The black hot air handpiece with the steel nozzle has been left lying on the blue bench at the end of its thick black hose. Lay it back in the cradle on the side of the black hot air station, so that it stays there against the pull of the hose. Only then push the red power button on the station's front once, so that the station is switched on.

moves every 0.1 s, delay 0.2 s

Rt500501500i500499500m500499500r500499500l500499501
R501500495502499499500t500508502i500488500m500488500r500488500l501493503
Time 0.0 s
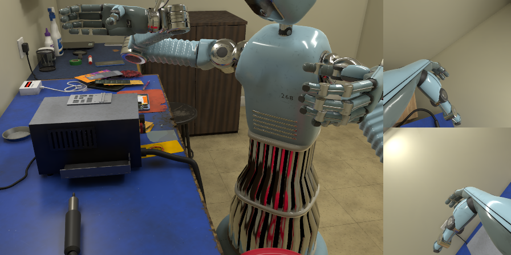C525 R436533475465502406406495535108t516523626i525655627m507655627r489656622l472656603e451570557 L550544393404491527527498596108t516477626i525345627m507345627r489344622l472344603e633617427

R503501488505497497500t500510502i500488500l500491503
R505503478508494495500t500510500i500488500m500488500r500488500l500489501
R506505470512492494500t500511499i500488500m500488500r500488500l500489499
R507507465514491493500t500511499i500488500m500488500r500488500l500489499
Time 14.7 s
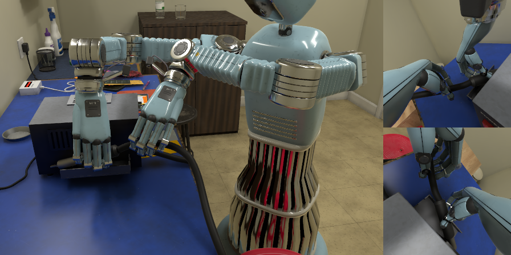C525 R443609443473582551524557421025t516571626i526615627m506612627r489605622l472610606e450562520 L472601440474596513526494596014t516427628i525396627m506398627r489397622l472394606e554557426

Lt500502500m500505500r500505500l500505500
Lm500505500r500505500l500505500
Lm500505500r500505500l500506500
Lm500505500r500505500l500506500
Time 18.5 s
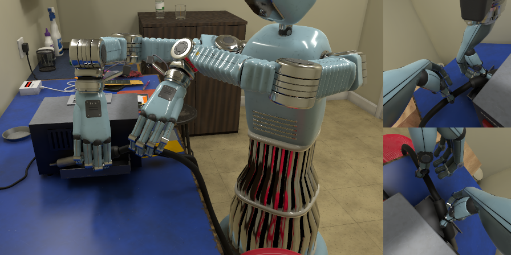C525 R443609443473582551525557422025t518571627i524615627m506612627r489606622l472610606e450563521 L472600440474596513526493596031t516435627i525387628m507387627r489388623l472384606e554556426

L504497501500492500500e494492507
L504498501500492500500e495491507
hold
L502498501
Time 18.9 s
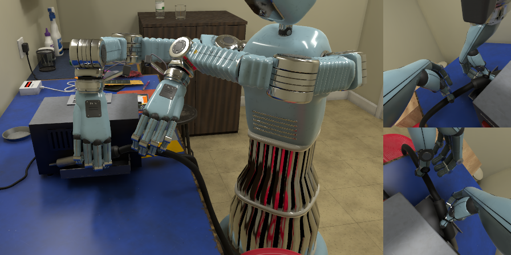C525 R443609443473582551524557422025t517571627i524615627m506612627r489605622l472610606e450563521 L473600441474596512518493598030t516434626i525387628m507387627r489388623l472384606e552554428

hold
hold
L499505502e498499502
L498510503e496499504
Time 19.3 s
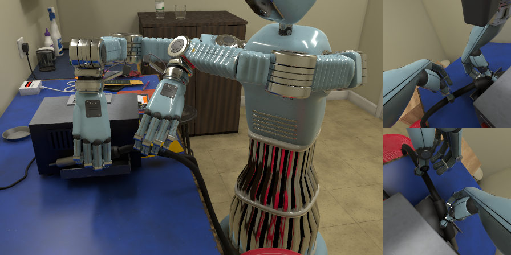C525 R443609443473582551524557422025t517571627i524615627m506612627r489605622l472610606e450562521 L474600441473596510515493599030t516434626i525387628m507387627r489388623l472384606e551552429

Rt500518495r500501500 L497511504e495499505
L498508504e496496505
L500504502e497499503
Le499500501
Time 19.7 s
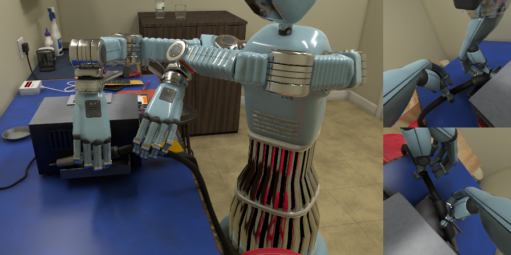C525 R443609443473582551524557422025t517571627i524615627m506612627r489605622l472610606e450562521 L473603442473596510515493599030t516434626i525387628m507387627r489388623l472384606e550552430

hold
Lt500497501i500506499m500505500r500505500l500505500
Lt500495500
L500500500t500495500i499506500m500505500r500505500l500505500
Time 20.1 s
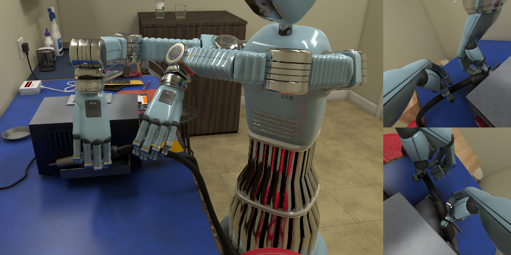C525 R443609443473582551524557422025t517571627i524615627m506612627r489606622l472610606e450562521 L472604442473596510515493599030t516434626i525387628m507387627r489388623l472384606e550551431

Lt500495499i500505500m500505500r500504500l501505500
Li500503500
Li500502500
Lt500498500l500501500
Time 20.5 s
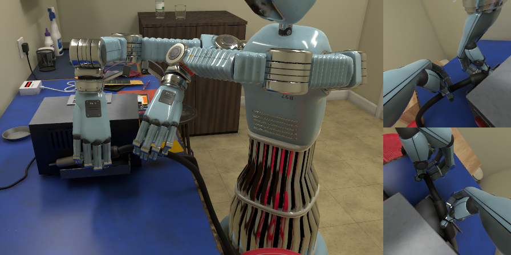C525 R443609443473582551524557422025t517571627i524615627m506612627r489606622l472610606e450562521 L472605442473596510515493599020t516430627i525394627m507393627r489393623l472389606e550552431

Lt500495499i499505499m500502499r500506500l500506500
R500499501 Lt501486495i498513498m499509499r500510500l500510500
Lt501484493i499513497
Lt501487494i499512498
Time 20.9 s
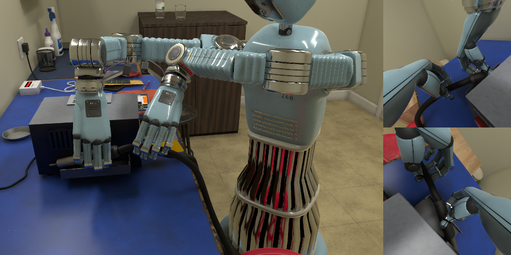C525 R443609443473582551524557422025t516571627i524615627m506612627r489606622l472610606e450562521 L472605442473596510515493599014t517427627i525396627m507396627r489396623l473394606e550552431

Lt501488495i499510498m500503499
Lt500491497i499508499m500502500r500502499
Lt500493498i499507499m500501500
Lt500494498i499506499
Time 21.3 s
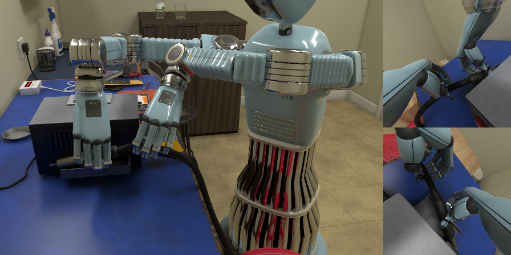C525 R443609443473582551524557422025t516571627i524615627m506612627r489606622l472610606e450562521 L472605442473596510515493599010t517426626i525398627m506401627r489403623l473402606e550552431

Lt500495499m500501500r500501499
Lt500496499i499505500
Lt500496499i499504500m501500500
L501500502t500497499r500501499
R499499501 L502505507500501500500l500501500
R498499500 L503512513500502500500i500504499
R496498499 L504516517500503499500
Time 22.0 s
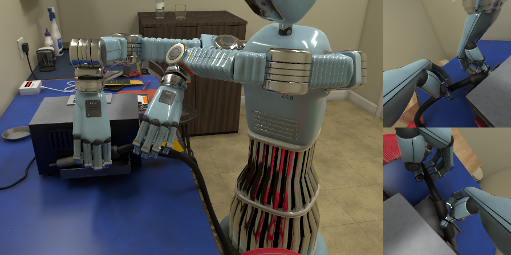C525 R443609443473582551524557422025t516571627i524615627m506612627r489606622l472610606e450562521 L472605442473596510515493599012t516428627i525398628m507401628r489402623l473402606e550552431

R495498498 L504518518500504499500
R494497498t500519495r500498500 L504519517500504499500t499497499
R494497498 L505520515
R494497499 L505520513500502499500
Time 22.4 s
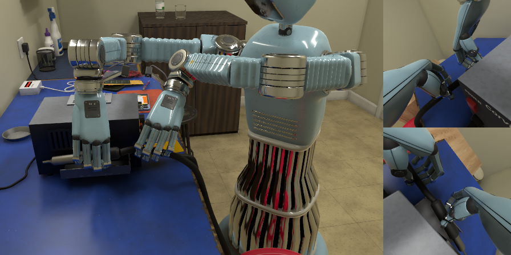C525 R442610443473581551525557422025t517571627i524615627m506612627r489607622l472610606e450563520 L473610448473596511518494598013t518428627i526396628m507400628r489402623l473403606e548555432

R494498499499501501500t499514496i499486498m500495500 L506520512e496508503
R496497498t499505499i500495500m500498500r500499500 L505518510e497507502
R498497498500501500500t500499499i500501500m500501500r500502500l500501500 L503515508t500501500i500496500m500495500r500493500l499488500e497508502
R499498497t500496500i500504500m500504500r500504500l500504500 L502510505t500501500i500495500l498486500e498505502
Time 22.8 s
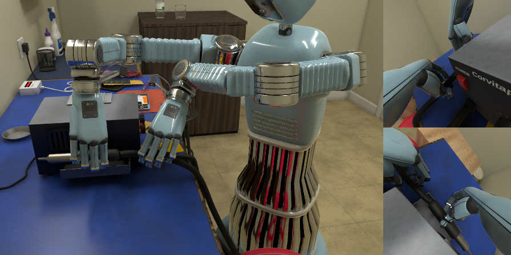C525 R441610443473582551524557422025t518571627i524614627m506612628r489606622l472610606e450563520 L474618453474596511520494598008t516425626i525400627m507401627r489403622l474403606e546559433

R501500497t500485501i500511500m500509500r500514500l500512500 Ll499491500
Rt499488501i500505500 Ll500499500
Rt499491501r500509500l500509500 Ll500502500
hold
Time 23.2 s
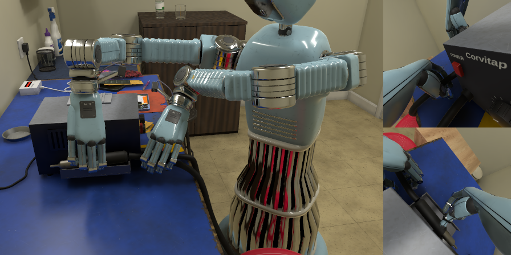C525 R440609442473582551524557421032t518567627i524618628m506615628r489611622l472615606e451563519 L475623455474596512521494598013t516426626i525396627m507396627r489396622l472390606e545561434

Rt499497500i500501500m500502500r500502500l500503500 Ll500501500
R505501498t499495500i500505500m500505500r500505500l500505500
R511503496
R515504498t500496500
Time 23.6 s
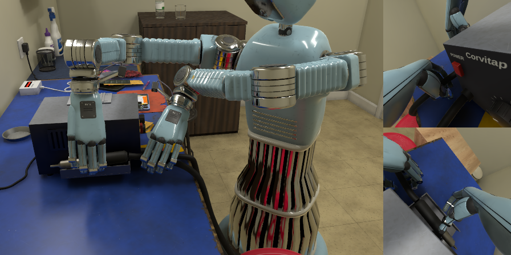C525 R440609442473582551524557421044t517559627i524620628m506619627r489620622l472623606e451563519 L475623455474596512521494598013t516426626i525396627m507396627r489396622l473392606e545561434

R517505501 Lt500502500i500498500m500498500r500497500l500498500
R518506503 Lt500508503i500486500m500486500r500487500l500487499
R517508503 Lt500516501i500483500m499484500r500483500l500487499
R513509502 L501500499t500514501m499487500l500488499
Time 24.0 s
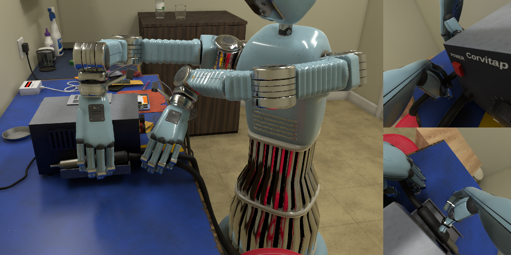C525 R446611441473581551523557421052t516555628i524624628m506624627r489625622l472628606e450564519 L475623455474596512521494598014t516426626i525396627m507395627r489395622l473392606e545561434

R509509501 Ll500493500
R506508500 L500501497t500503500m500498500
R504506499 L500501494
R503506499 L501501492t501499498
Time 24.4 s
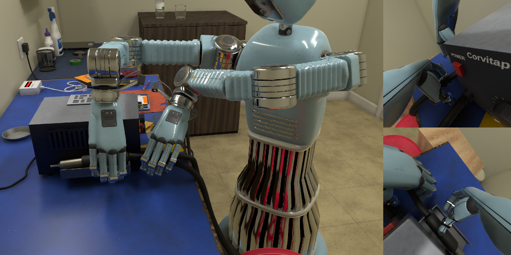C525 R452615442473581551523557421053t516555628i524624628m506624627r489625622l472628606e450565520 L475623454474596512521494598046t516442629i525379627m506379627r489379622l473377606e545561434

R503506498t501499500 L501500491
L501498492
R502503499 L501496494
L501491496
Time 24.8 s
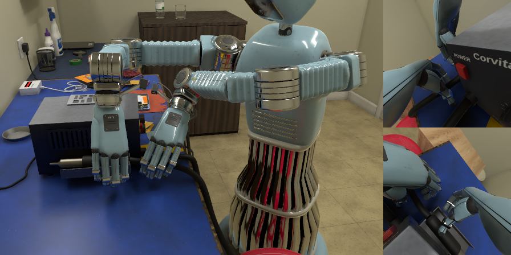C525 R453617442473581551523557421054t515553628i524624628m506624627r489625622l472628606e450566520 L475623451474596512521494598047t516443628i525379627m506379627r489378622l473375606e547562432

Rt502502500 L501486497
L503480498
Rt502503500 L505474500
L509470502e506479498
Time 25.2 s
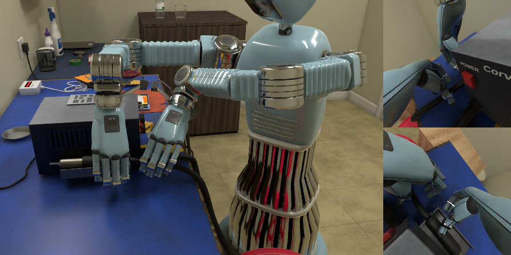C525 R453617441473581551524557422056t515552628i524624628m506624627r489625622l472628606e450566519 L475620449474596512521494598047t516443628i525379627m506379627r489378622l473375606e548560431

Rt502504500 L513469503e509472498
L515471503e510468500
R501501500 L516476504e510468502
R501499500t503504500 L514482504e509474502
